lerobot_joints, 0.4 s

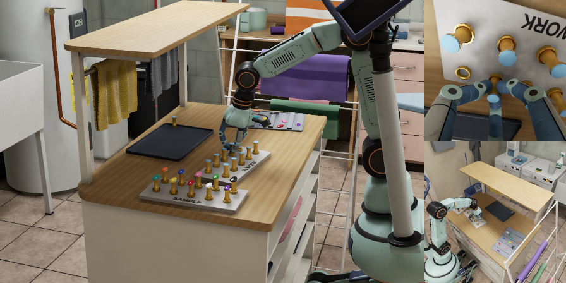R joints -5 -4 112 -8 47 -53, 436 13 893, 21 -7 -98, 45 89 3, 6, tips 0 -13 145, 9 5 145, -9 5 145. Torso joints 83. Base. Camera -60 1735 1600, 29 -89 -36, -95 -31 0
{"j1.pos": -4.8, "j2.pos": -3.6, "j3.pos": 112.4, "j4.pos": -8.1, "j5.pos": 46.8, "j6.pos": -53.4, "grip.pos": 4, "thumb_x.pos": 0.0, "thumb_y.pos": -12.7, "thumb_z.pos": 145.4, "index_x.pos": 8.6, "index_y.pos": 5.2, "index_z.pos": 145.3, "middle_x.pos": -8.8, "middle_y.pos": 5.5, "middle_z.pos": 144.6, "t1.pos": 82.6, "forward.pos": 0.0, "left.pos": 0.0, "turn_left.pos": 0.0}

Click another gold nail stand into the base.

{"j1.pos": -4.8, "j2.pos": -3.5, "j3.pos": 112.4, "j4.pos": -8.1, "j5.pos": 46.9, "j6.pos": -53.5, "grip.pos": 11, "thumb_x.pos": 1.0, "thumb_y.pos": 10.4, "thumb_z.pos": 131.2, "index_x.pos": -15.7, "index_y.pos": -13.8, "index_z.pos": 123.9, "middle_x.pos": 13.2, "middle_y.pos": -8.6, "middle_z.pos": 127.6, "t1.pos": 82.2, "forward.pos": -0.1, "left.pos": 0.0, "turn_left.pos": 0.0}
